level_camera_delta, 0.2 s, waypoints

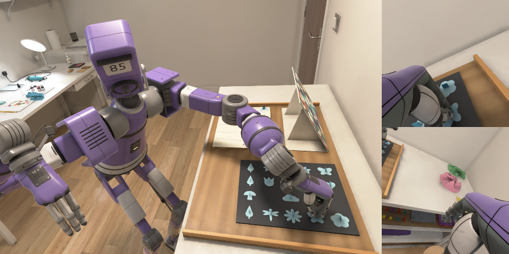R -359 471 399, 0 100 0, 75 0 -67, 96, tips 15 -12 123, 21 106 124, 4 106 125, -13 107 122. L 293 675 482, 5 99 -15, -100 6 7, 0, tips 15 -40 124, 16 -53 126, 6 -43 71, -10 -40 63. Camera 1587, -7 55 83, 99 13 0

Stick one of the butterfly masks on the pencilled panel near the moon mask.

L500500500t501493498i501506499m500500498r500500497
